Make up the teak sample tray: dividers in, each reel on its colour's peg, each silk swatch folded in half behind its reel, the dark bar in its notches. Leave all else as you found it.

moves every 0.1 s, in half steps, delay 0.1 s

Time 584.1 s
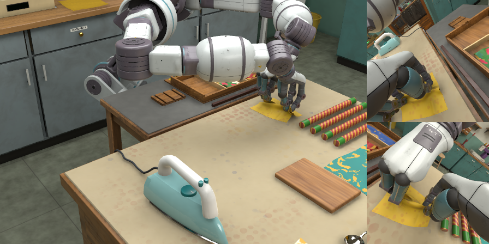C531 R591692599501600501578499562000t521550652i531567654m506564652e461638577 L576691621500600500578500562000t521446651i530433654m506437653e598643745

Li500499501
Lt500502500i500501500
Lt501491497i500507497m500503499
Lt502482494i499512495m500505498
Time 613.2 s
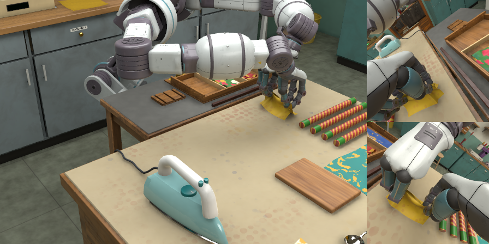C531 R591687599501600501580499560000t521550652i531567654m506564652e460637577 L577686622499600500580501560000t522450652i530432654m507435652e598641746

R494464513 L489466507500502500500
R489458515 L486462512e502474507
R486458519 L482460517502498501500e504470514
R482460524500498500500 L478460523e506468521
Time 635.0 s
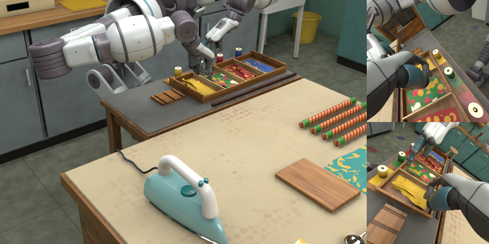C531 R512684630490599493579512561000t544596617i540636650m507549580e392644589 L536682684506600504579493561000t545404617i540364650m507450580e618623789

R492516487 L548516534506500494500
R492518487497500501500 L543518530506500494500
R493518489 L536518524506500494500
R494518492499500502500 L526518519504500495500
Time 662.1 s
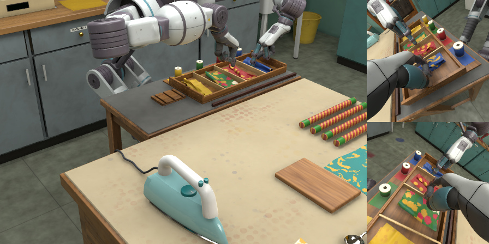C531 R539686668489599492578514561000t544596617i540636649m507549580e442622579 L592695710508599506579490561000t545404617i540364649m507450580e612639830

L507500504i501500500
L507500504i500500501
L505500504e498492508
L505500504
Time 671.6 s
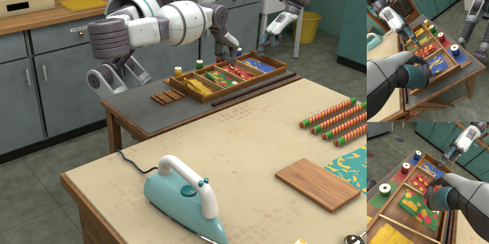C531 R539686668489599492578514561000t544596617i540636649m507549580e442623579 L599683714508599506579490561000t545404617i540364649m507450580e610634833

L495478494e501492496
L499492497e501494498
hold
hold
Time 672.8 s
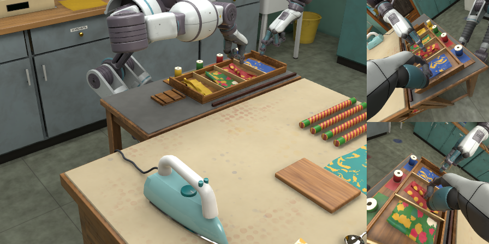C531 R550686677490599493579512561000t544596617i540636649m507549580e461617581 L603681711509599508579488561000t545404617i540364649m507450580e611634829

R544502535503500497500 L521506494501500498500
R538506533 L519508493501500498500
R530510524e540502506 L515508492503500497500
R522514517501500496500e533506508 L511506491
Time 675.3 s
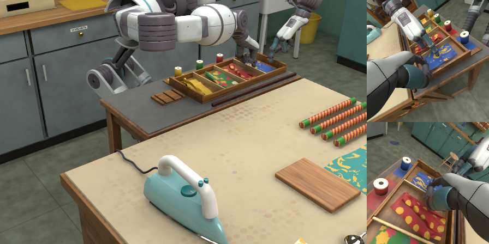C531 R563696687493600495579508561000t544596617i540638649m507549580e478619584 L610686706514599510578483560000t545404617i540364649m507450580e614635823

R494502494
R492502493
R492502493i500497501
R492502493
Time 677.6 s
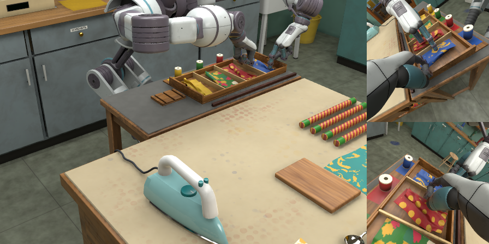C531 R560696685494600495579508561000t544596617i540635650m507549580e473620583 L610693704513599511578483560000t545404617i540364649m507450580e615637821

L502504501
hold
hold
L502496501
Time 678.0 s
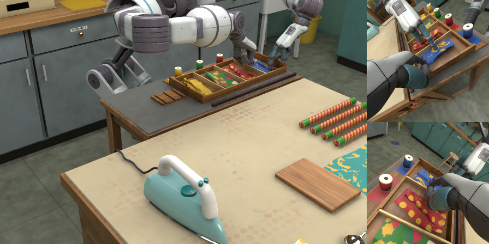C531 R560696685493600495579508561000t544596617i540636649m507549580e474620583 L610694704513599510578483560000t545404617i540364649m507450580e615637821

Ri501501500 L502490501
L497486501
L494484505
L489480507
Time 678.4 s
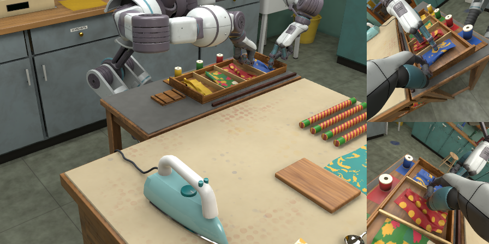C531 R560696685493600495579508561000t544596617i540636650m507549580e474620583 L610692704513599511578483560000t545404617i540364649m507450580e614636821

L486478512
L479484519
L476492524e491490522
L471500525
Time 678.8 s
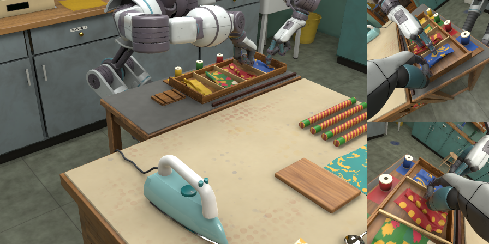C531 R560696685493600495579508561000t544596617i540636650m507549580e474620583 L606688707514598511578483560000t545404617i540364649m507450580e613635825

L473502525
Ri500501499 L484510518
L496514507
L504516501
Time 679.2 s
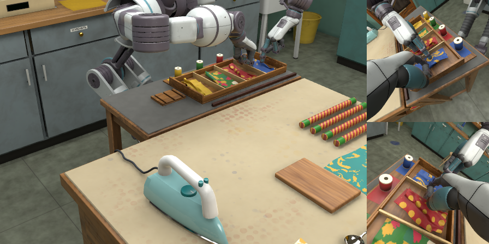C531 R560696685493600495579508561000t544596617i540637649m507549580e474619583 L602689711514598510578483560000t545404617i540364649m507450580e612635829

L506514502
L507512504
Ri499500501 L506512506
L507510504
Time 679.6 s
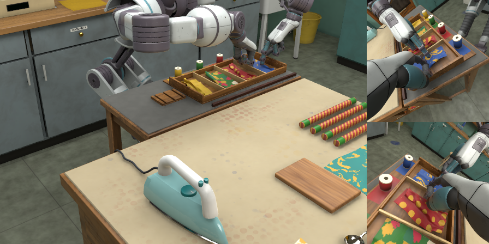C531 R560696685493600495579508561000t544596617i540637649m507549580e474619583 L603692712513599511578483560000t545404617i540364649m507450580e612637829

L505508504
L504508501
Ri500499500 L502508501
hold
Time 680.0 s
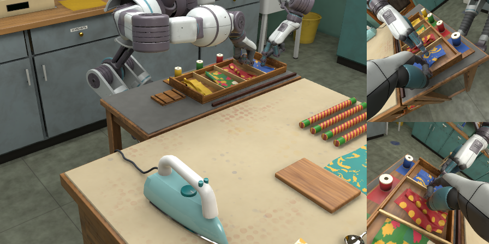C531 R560696685493600495579508561000t544596617i540637650m507549580e474619583 L604694712514599511578483560000t545404617i540364649m507450580e611638830

hold
R500502500
hold
L502500501
L502496501i499500500
L499490502
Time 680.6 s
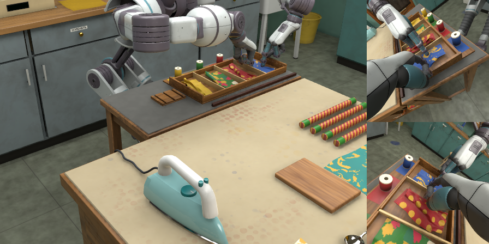C531 R560696685493600495579508561000t544596617i540636649m507549580e474619583 L604694712513599511578483560000t545404617i540364649m507450580e611638830

L497486501
L494484505
Re504500501 L491482508i501500500e495486509
L486480512
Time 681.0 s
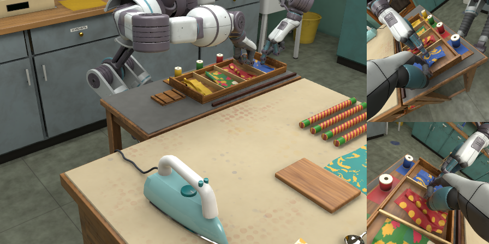C531 R560696685493600495579508561000t544596617i540636649m507549580e474620583 L603690713513599511578483560000t545404617i540364649m507450580e611636831

L480484517
L476490522
L475496526
L473498527
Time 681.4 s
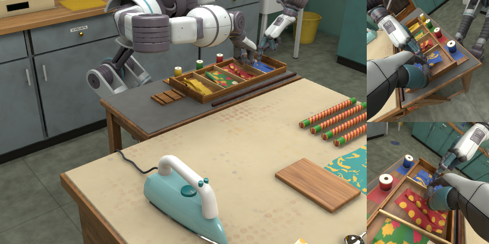C531 R560696685493600495579508561000t544596617i540636649m507549580e474620583 L598688718514598510578483560000t545404617i540364649m507450580e609635835

L471500526
L471502526
L479506521
Ri500498501 L490512512e494498513
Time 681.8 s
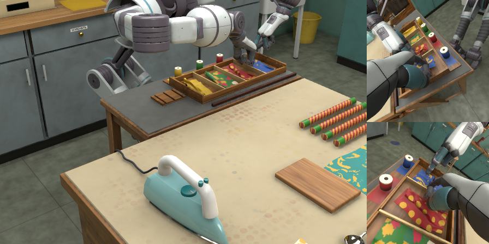C531 R560696685493600495579508561000t544596617i540636649m507549580e474620583 L593688723514598510578483560000t545404617i540364649m507450580e607637841

L499516504
L502514501
L502516501
L503514503
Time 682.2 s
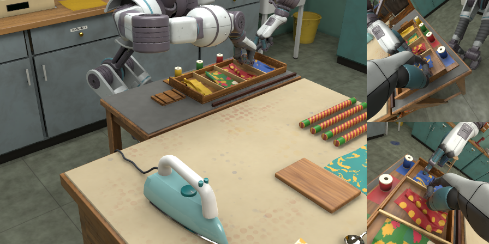C531 R560696685493600495579508561000t544596617i540636650m507549580e474620583 L592691723514599511578483560000t545404617i540364649m507450580e606637841

L503512503
L504508501
L502508501
Ri500499500 L502506501
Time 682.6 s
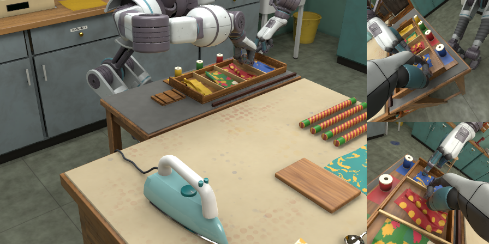C531 R560696685493600495579508561000t544596617i540636650m507549580e474620583 L593693724513599511578483560000t545404617i540364649m507450580e606638842

hold
L502502501
hold
hold
Ri500498501 Li499500500
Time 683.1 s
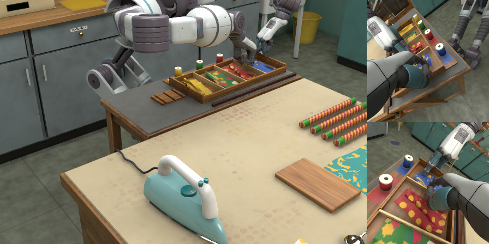C531 R560696685493600495579508561000t544596617i540636649m507549580e474620583 L593694724513599510578483560000t545404617i540364649m507450580e606638842

L500500500
L500496500i499500501
L500492500
L500490500
L500490500i500501500
L504484499
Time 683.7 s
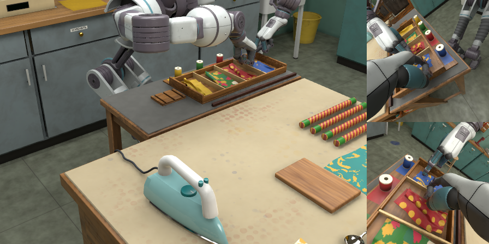C531 R560696685493600495579508561000t544596617i540636650m507549580e474620583 L593692724513599510578483560000t545404617i539364650m507450580e606637842

L507476498499500502500
L509472499
L509470499497500503500
L511470499e499486502
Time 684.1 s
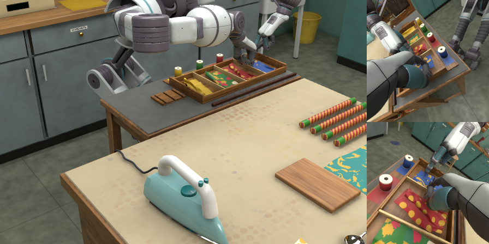C531 R560696685493600495579508561000t544596617i540636650m507549580e474620583 L594687724512599510578484560000t545404617i539364650m507450580e606636842

L511472499499500504500
L507482498499500502500
L503492499
hold
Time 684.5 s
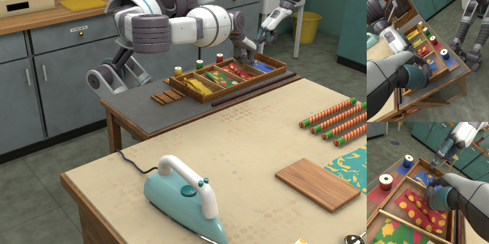C531 R560696685493600495579508561000t544596617i540636650m507549580e474620583 L596683724511599508578486560000t545404617i540364650m507450580e606635842

hold
R500498500 L501498498
R500494500 L503496499
R500492500 L503494499
R500488500 L503494499
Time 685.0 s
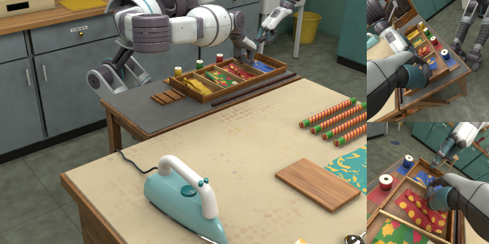C531 R560695685493600495579509561000t544596617i540635650m507549580e474619583 L596682724511599508578486560000t545404617i540364650m507450580e606635842

R497476495i500501500 L507490498499500502500
R495462490 L511486497497500503500
R493454487 L513482498497500503500
R492452487501500498500e473490498 L511482497497500503500
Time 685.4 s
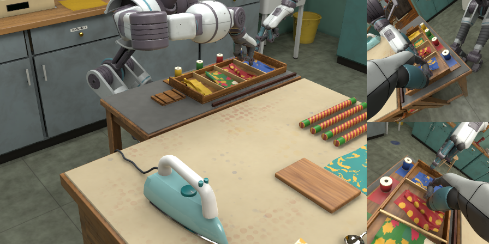C531 R559690684493600494579509561000t544596617i540636650m507549580e470616583 L598680723509599507579488561000t545404617i540364650m507450580e606634842

R492452485 L512482495497500503500
R492454485 L514482494497500503500
R492454485502500501500 L514484496499500504500
R493454487 L513484498499500504500
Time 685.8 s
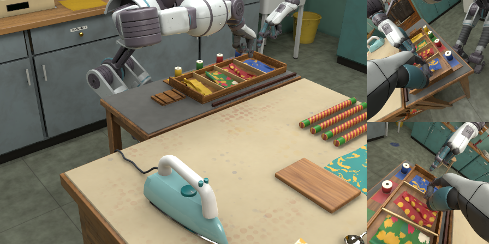C531 R558680681494600495579508561000t544596617i540636650m507549580e464614583 L600676722507600505579491561000t545404617i540364650m507450580e606634841

R496470492 L509490499
R499490497
hold
hold
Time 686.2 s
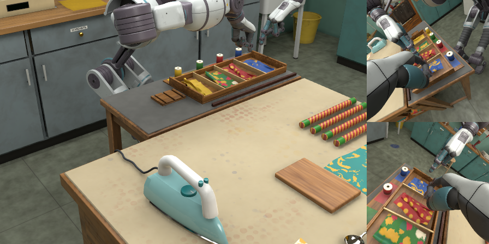C531 R557675680494600495579507561000t544596617i540636650m507549580e462612583 L602674722506600505579493561000t545404617i540364650m507450580e606634841

hold
hold
B496500500
B484500500
B468500500
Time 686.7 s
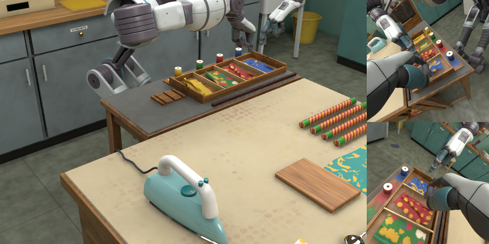C531 R557675680494600496579508561000t544596617i540636650m507549580e460612584 L601674722505600505579493561000t545404617i540364650m507450580e604633842

L492494504498500499500 B453500500
B446500500
B447500500
R501500498 B456500500
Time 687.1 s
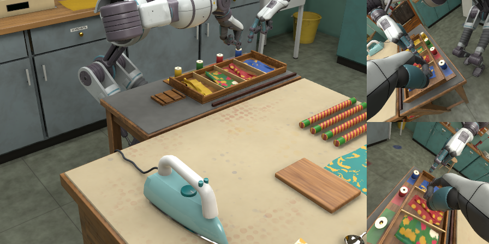C531 R539674690494600495579508561000t544596617i540636650m507549580e443612595 L584673732506600504579493561000t545404617i540364650m507450580e587634852

B471500500
B488500500
hold
hold
